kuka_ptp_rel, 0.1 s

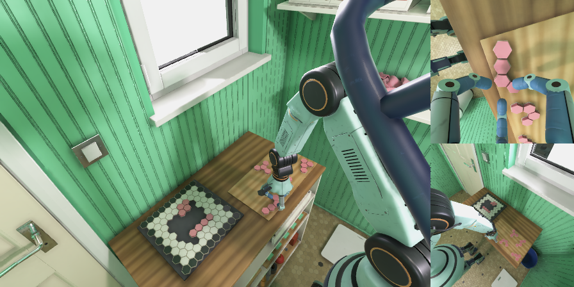R joints 20 33 124 9 17 17, 351 -137 39, -1 0 -100, 71 -71 -1, 39, tips 0 -28 133, 23 14 133, -24 13 132. Torso joints 283. Base. Camera 79 403 872, 57 -50 -65, -71 -69 -9

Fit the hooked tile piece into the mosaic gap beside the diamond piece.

PTP_REL {A1 -0.09, A2 0.53, A3 -0.11, A4 0.21, A5 -0.42, A6 0.12}
GRIP(38.3)
